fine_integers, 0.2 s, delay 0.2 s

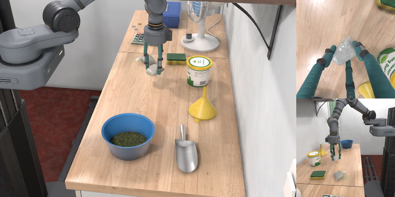R 498 347 67, 1 1 -100, 48 88 1, 57. Camera 622 -1027 881, -9 81 -58, 99 11 0
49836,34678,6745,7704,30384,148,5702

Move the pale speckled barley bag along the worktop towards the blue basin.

49574,34143,7339,8579,30125,134,5557
